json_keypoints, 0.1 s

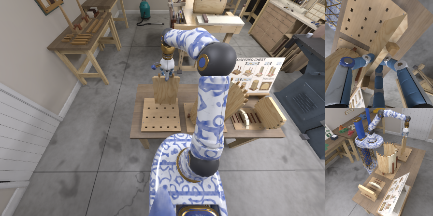R 570 125 352, 1 1 -100, 100 1 1, 5, tips 0 -19 146, 3 4 145, -7 4 144. Base. Head 0 58. Camera 10 151 861, 53 0 -85, 0 -100 0
{"arm": {"points": [568.8, 123.4, 471.7, 557.4, 124.7, 351.6, 582.5, 124.9, 351.9], "thumb": [0.0, -18.5, 145.7], "index": [2.5, 4.0, 144.9], "middle": [-7.3, 4.2, 144.1]}, "base": [0.0, 0.0, 0.000], "head": [0.001, 1.012]}

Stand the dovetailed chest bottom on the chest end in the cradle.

{"arm": {"points": [512.8, 96.5, 481.5, 492.8, 97.6, 361.5, 533.2, 98.0, 361.5], "thumb": [0.0, 6.2, 131.2], "index": [-23.3, -13.1, 119.9], "middle": [19.5, -10.8, 121.0]}, "base": [0.0, 0.1, 0.000]}
